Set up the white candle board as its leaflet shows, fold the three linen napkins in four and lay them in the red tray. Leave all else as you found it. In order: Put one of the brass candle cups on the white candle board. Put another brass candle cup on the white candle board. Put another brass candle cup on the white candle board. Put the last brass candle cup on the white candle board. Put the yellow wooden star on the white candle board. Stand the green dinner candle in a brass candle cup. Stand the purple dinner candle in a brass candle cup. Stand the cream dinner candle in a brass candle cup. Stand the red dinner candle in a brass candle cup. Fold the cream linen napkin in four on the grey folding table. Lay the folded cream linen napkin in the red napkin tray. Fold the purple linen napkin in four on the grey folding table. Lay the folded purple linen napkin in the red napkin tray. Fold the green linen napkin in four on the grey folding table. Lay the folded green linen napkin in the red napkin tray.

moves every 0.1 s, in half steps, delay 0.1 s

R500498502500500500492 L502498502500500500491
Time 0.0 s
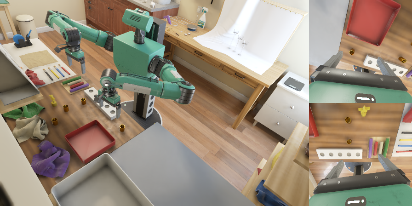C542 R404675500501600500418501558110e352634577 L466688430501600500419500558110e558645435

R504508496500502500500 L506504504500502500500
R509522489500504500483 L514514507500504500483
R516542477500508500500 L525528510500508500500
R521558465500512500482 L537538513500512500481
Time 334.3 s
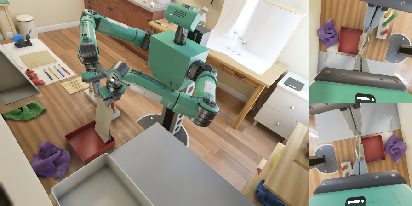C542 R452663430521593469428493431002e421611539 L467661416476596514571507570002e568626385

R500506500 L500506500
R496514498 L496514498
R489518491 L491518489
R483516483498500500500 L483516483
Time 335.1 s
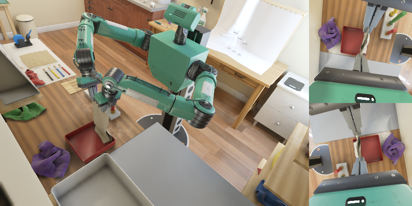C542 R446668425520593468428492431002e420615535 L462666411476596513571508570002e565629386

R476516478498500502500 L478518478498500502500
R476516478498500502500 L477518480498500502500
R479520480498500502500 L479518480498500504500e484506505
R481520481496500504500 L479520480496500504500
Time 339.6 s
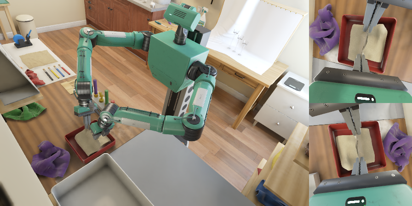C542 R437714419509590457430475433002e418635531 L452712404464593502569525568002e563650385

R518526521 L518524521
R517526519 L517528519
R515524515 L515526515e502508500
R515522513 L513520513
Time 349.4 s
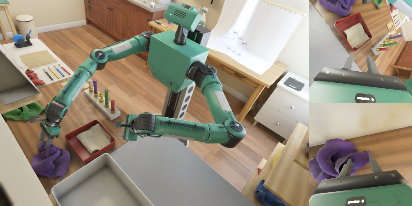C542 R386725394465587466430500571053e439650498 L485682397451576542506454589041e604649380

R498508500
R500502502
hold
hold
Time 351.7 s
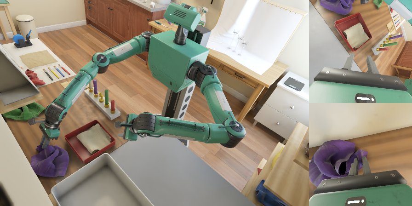C542 R385727393464587466431500572014e442654496 L485682397451576542506454589041e604649380

hold
hold
hold
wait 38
R508484505 L504498502504496498500
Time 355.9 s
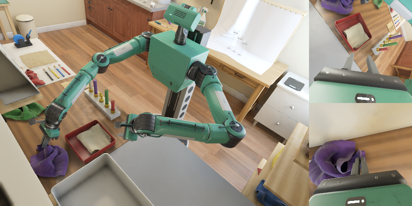C542 R385727394464587466431500572005e442654496 L485682397451576542506454589041e604649380

R514468503498500502500 L506498498510490497500
R520450499498500504500 L510498497516486495500
R528438498498500504500e492450505 L514500495520484496503
R530432496496500504500e496444504 L515500491523482494500
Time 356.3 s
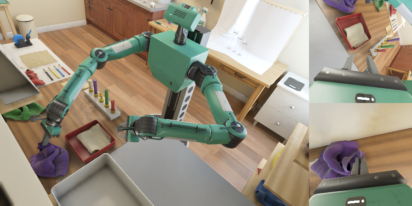C542 R389717393462585465431499572005e438645498 L487682396449573546496444583044e607649380

R532430496 L515500491523480494500
R533432494496498502500 L515502493523478494500
R531428490496496504500 L515498493523478494500e520502503
R533434488496496504500 L515500491525480494500e518502503
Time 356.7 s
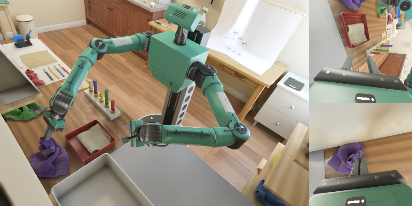C542 R395704391461584462430500571005e438635500 L489682393446568550482433572044e611651381

R533434484494496504500 L515500491525480494503
R533434482494494506500 L515502491523480494500
R533432484496494506500 L515498491523480494500
R535432485496496504500e521468490 L515500491525480494500
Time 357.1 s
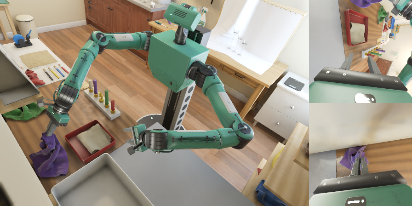C542 R402690386459580457427500569005e439626501 L493683391441561553468422554047e616652381

R533434484494496504500 L515500491525480494503
R533434486494494506500 L515500489523480494500
R531432488496494506500 L513500489523480494500
R531430492494496504500 L513500491523480494500
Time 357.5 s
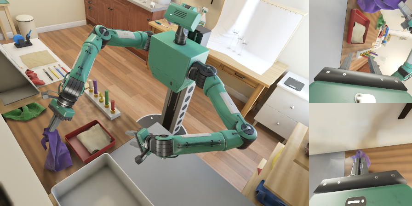C542 R410675382458577452425500566005e442617501 L496683388436555554457416533050e621653383

R531430494494496504500e516466501 L513500491525480494503
R528430498494496506500 L515500489525478494500
R528428498494496506500 L515502489523478494500
R528428498494496504500 L513502489523480494500
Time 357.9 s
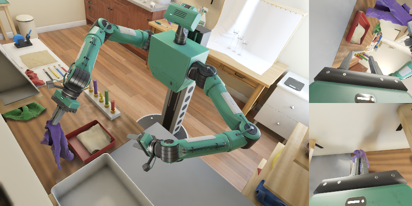C542 R416660380457573448423500564005e445608502 L499684385430548553449415510053e626654384

R526428498494496504500 L513502489523480494500
R526428500494496506500e518470501 L513502489525480494500
R528428500494496506500e522468502 L515502489525484494503
R530428500494496506500e520474501 L517502489525486492500e506496502
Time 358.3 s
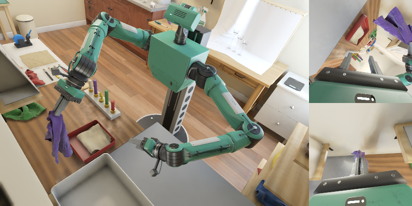C542 R422644379456569443421500561005e448601504 L502685382424542550445418486053e631655386

R532430500494496504500e518476501 L515504489527488488500
R540436507 L515504489527490488500
R547444512 L517506489527490490500
R557456518506502494500 L517504489529490490500
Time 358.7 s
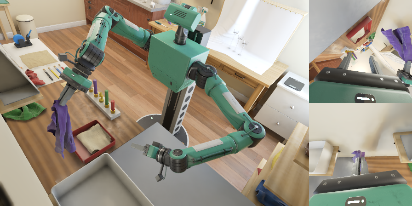C542 R430630379456566440420500560005e452594506 L505686379424538552440428465056e633654386

R564466525515504489500 L517502487529490488500
R566476529517506485500e531484488 L515506487529490488500e500518502
R566482533517506485500e531484490 L515508489527490490500e500524504
R570484533517506485500e529488488 L515506489527490490500e502522504
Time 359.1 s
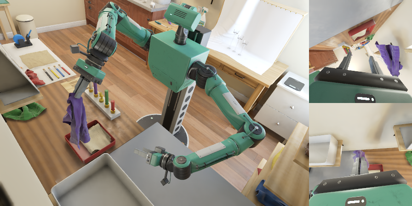C542 R444623384460576449422501563005e457588506 L509688375423533554438444446056e634656387

R568482533515506485500e529490488 L515504489527490488500e500520502
R570482533515506485500e529492486 L515506487529490488500e500520502
R570484533517506487500e529494484 L515506487529490490500e500522504
R568484533517506487500e531494482 L513506487527490490500e500520504
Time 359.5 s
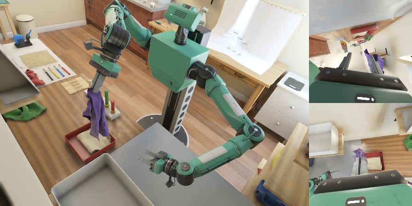C542 R460620391467585460425501566005e463584505 L512689372421529554439463430056e636660388

R568484533517506485500e533496484 L513506489527490488500e500520504
R570482535517506485500e533498482 L513504489529490488500e502520504
R568482533515506485500e533498482 L515506487527490490500e502520504
R560484529513504487500 L513506489523492490500e500518504
